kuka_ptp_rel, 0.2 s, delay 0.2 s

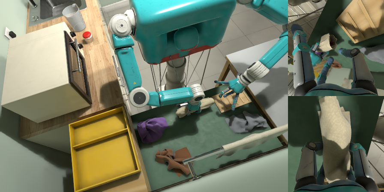R joints 50 13 -82 88 50 -80 -45, 311 -9 779, 0 0 -100, -67 74 0, 40, tips 0 -31 123, 23 0 122, 0 23 122, -22 0 123. L joints 34 60 -66 119 72 -46 -28, 320 160 870, 2 -57 -82, -8 82 -57, 22, tips 0 18 123, 92 0 112, 0 -17 123, -90 0 114. Torso joints 540. Base. Camera 670 -264 1773, -48 0 -88, 25 96 -14

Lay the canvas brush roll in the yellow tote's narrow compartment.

R: PTP_REL {A1 0.45, A2 0.32, A3 0.41, A4 1.13, A5 0.43, A6 -0.84, A7 0.44}
R: GRIP(39.6)
